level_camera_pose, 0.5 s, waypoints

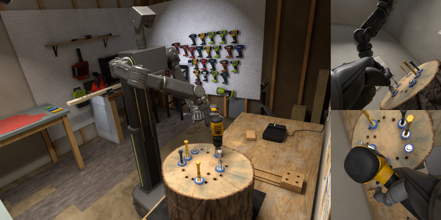R 226 473 876, 89 38 -27, -42 89 -15, 5, tips 29 28 94, 20 55 85, 4 36 74, -8 29 69, -24 42 68. L 112 530 998, -5 57 -82, 4 82 57, 0, tips 29 -55 86, 17 -35 54, 5 -34 54, -8 -32 49, -19 -31 46. Base. Camera 1566, -5 38 92, 99 12 0
R557618469589538473458589485005t500500500i500500500m500500500r500500500l500500500 L528632500495557418504582557000t500500500i500500500m500500500r500500500l500500500 B500500500

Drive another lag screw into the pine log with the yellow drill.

R556614469588540475456589486000t497539480i495483459m500500468r499505469l506491470 L528629500495557418504582557000
